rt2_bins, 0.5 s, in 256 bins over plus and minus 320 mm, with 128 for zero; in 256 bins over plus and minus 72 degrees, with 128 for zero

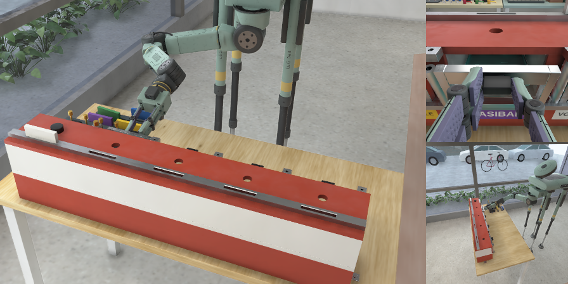R 831 -174 940, 95 -6 -30, -6 -100 0, 32. Base. Camera 1853 359 1679, -79 -24 -56, -30 95 2

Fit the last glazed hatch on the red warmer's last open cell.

0 133 128 130 129 134 128 211 128 128 128
